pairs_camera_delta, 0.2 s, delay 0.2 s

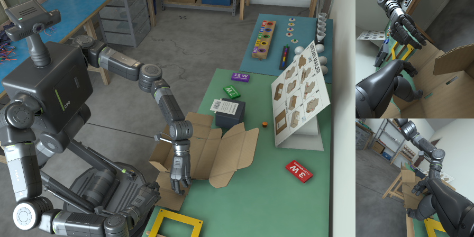R -98 293 1127, 33 26 91, 37 -92 12, 46, tips 15 16 124, 24 77 126, 6 77 125, -10 40 66, -22 39 60. L 22 254 1169, 30 71 64, 34 -71 62, 46, tips 15 -17 125, 24 -79 125, 7 -77 125, -10 -40 66, -21 -39 60. Base. Camera 1825, -9 -70 -70

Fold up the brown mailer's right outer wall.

R: position x=+0 y=+0 z=+0 grip=-1 thumb thumb_x=-1 thumb_y=+0 thumb_z=+0 index index_x=+0 index_y=+0 index_z=+0 middle middle_x=+0 middle_y=+0 middle_z=+0 ring ring_x=+0 ring_y=+0 ring_z=-1 little little_x=+0 little_y=+0 little_z=+0 | L: position x=+1 y=+0 z=+1 rotation rx=+0.0 ry=+0.0 rz=+0.0 grip=-2 thumb thumb_x=+0 thumb_y=+0 thumb_z=+0 index index_x=+0 index_y=+4 index_z=+0 ring ring_x=+0 ring_y=+0 ring_z=+0 little little_x=+0 little_y=+0 little_z=-1 | base forward=+0 left=+0 turn_left=+0.0
